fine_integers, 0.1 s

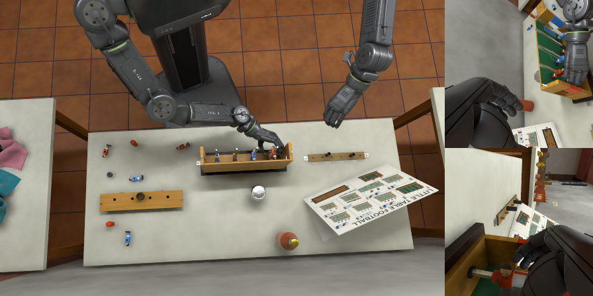R 501 144 729, 77 -10 -63, 24 96 13, 34, tips 13 16 104, 18 62 105, 3 63 105, -10 63 102, -23 65 92. L 502 320 989, 33 9 -94, -26 97 0, 50, tips 12 -8 104, 17 -71 105, 4 -71 105, -10 -71 102, -23 -73 92. Base. Camera 658 -115 1946, -20 8 -98, 39 92 0
50072,14420,72897,3447,22262,219,3389,1260,1615,10425,1797,6248,10519,347,6280,10494,-1020,6349,10222,-2345,6511,9185,50241,32027,98920,-3651,27745,698,5049,1244,-772,10442,1728,-7085,10534,384,-7076,10536,-1047,-7091,10181,-2313,-7300,9215,0,0,0

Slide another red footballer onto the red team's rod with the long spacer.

50612,14183,72395,3455,22261,216,3414,1283,1601,10417,1800,6205,10520,351,6262,10489,-1024,6360,10218,-2349,6493,9186,50225,32026,98936,-3652,27746,701,5094,1262,-723,10438,1725,-7103,10535,387,-7120,10542,-1027,-7088,10202,-2293,-7241,9216,-1,2,0
